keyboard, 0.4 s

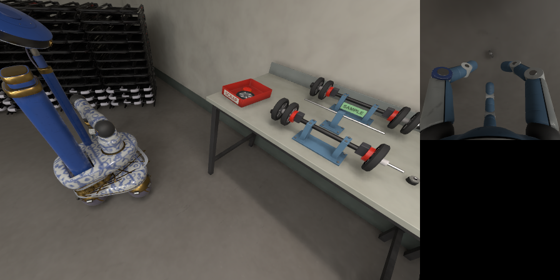R -1018 1198 1248, 3 100 -3, -97 2 -24, 48, tips 0 -34 147, 27 15 146, -27 15 146. Base. Camera 1357, 3 68 73, 100 -5 0

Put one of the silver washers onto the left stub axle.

> a3 f63 w1 i1 j1 z2
